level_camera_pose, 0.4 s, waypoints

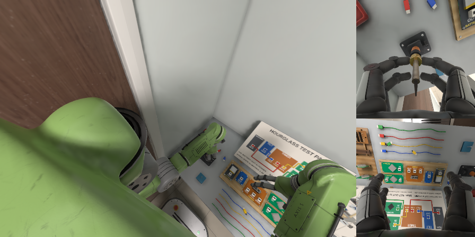R 397 600 85, 0 100 0, -75 0 66, 126, tips 18 -74 147, 18 74 147, -18 74 147, -18 -74 147. L 182 751 331, 0 100 0, 28 0 -96, 17, tips 18 16 131, 18 -17 131, -18 -16 131, -18 18 131. Base. Camera 834, 0 77 64, 100 0 0
R599650271500600500425500566126t500500500i500500500m500500500r500500500 L546688333500600500528500404017t500500500i500500500m500500500r500500500 B500500500

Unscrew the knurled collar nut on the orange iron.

L545688334500600500511500401008t500496496i500511495m500510495r500489495
